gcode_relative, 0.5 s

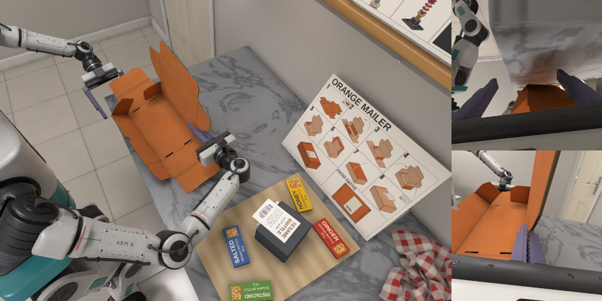R 563 -130 887, 16 98 -13, 99 -16 0, 3. L 470 180 832, -11 -86 -50, 99 -13 0, 128. Base. Camera 148 -666 1694, 42 39 -82, 67 -74 0

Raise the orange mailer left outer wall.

T1 G91 G1 X2.1 Y11.9 Z-36.8 A-10.7 B1.9 C-0.4 S0.0
T2 G91 G1 X0.1 Y-2.8 Z3.2 A1.2 B-0.1 C0.0 S128.0
